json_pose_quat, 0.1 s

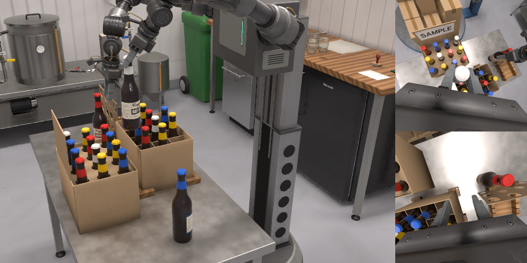R 586 -247 306, 18 1 -98, 0 -100 -1, 50. L 583 74 536, 48 -30 -82, -53 -85 0, 29. Base. Camera 980 1502 988, -38 -81 -44, -91 42 0
{"right": {"position": [0.586, -0.247, 0.306], "rotation": [0.003, -0.996, -0.002, -0.091], "gripper": 0.050}, "left": {"position": [0.583, 0.074, 0.536], "rotation": [0.083, 0.918, -0.260, 0.286], "gripper": 0.029}, "base": [0.000, 0.000, 0.000]}

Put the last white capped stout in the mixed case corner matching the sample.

{"right": {"position": [0.594, -0.300, 0.306], "rotation": [0.000, -0.998, 0.047, -0.050]}, "left": {"position": [0.570, 0.021, 0.538], "rotation": [0.088, 0.912, -0.281, 0.285], "gripper": 0.000}}
